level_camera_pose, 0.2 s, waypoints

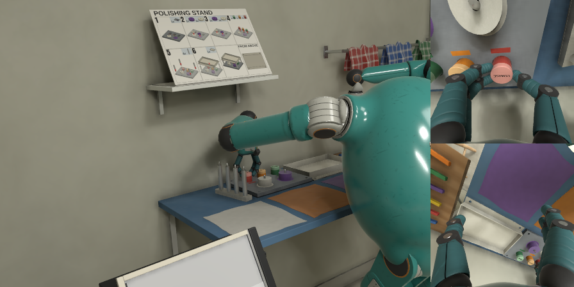R 561 377 1726, 0 100 -1, -39 -1 -92, 126, tips 0 -75 146, 12 74 147, -12 74 147. L 97 504 1701, -6 99 13, -90 0 -43, 29, tips 0 24 145, 12 -23 147, -12 -22 147. Base. Camera 558, -2 21 98, 100 7 0
R640594682500600499461499408126t500500500i500500500m500500500 L524626675494599513410500457029t500500500i500500500m500500500 B500500500

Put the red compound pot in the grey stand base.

L524627675494599513410500457015t500489497i500510497m500508498
